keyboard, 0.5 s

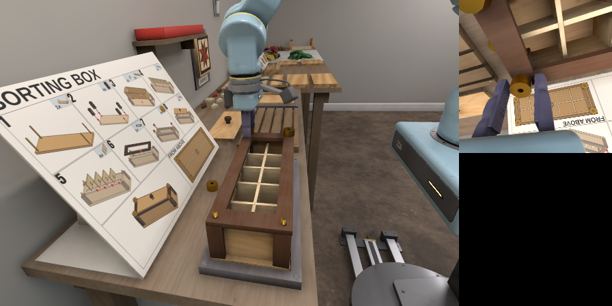R 25 212 514, 0 100 -1, -30 -1 -96, 32. Base. Camera 297, -3 46 89, 100 7 0

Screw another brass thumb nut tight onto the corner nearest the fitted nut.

> d15 w6 q63
